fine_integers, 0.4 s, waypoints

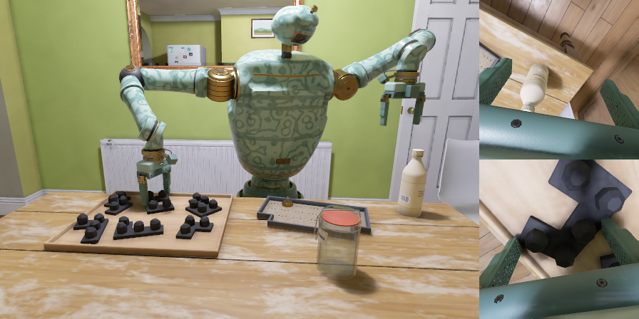R 313 -477 687, 0 0 -100, 83 -56 0, 100. L 403 304 916, 0 0 -100, 0 100 0, 110. Base. Camera 1243 -393 1040, -95 19 -25, 20 98 0
31253,-47703,68750,27708,14765,-36,9963,40328,30366,91579,-21,31414,0,11000,0,0,0

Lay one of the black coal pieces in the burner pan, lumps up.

31290,-47715,68603,27615,14856,36,7191,40346,30386,91561,-22,31410,-1,11000,4,0,-2
